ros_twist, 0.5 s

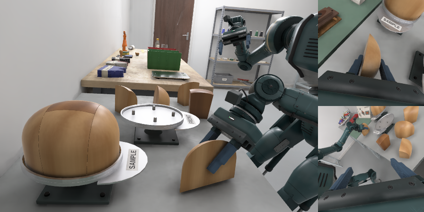R 299 -201 261, 30 77 -56, 77 -54 -34, 110. L 579 368 55, 63 21 -75, 32 -95 0, 46. Base. Camera 744 765 326, -12 -93 -34, -99 10 7

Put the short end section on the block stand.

right_twist: {linear: {x: 0.000, y: 0.000, z: 0.000}, angular: {x: 0.00, y: 0.00, z: 0.00}}
right_gripper: {position: 0.110}
left_twist: {linear: {x: 0.000, y: -0.001, z: 0.195}, angular: {x: 0.00, y: 0.00, z: 0.00}}
left_gripper: {position: 0.036}
cmd_vel: {linear: {x: 0.000, y: 0.000}, angular: {z: 0.000}}
